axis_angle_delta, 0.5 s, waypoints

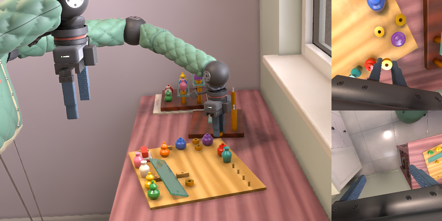R 525 -525 1179, 0 0 -100, 0 100 0, 110. L 832 166 837, 0 0 -100, 53 85 0, 24. Base. Camera 755 -1461 1463, -6 95 -31, 100 4 -7

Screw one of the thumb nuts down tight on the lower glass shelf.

right position: -0.1 0.1 0.1
left position: 0.3 9.0 3.8; rotation: 0.01 -0.01 1.00 17.0; gripper: 1.7
base: 0.0 0.0 0.0
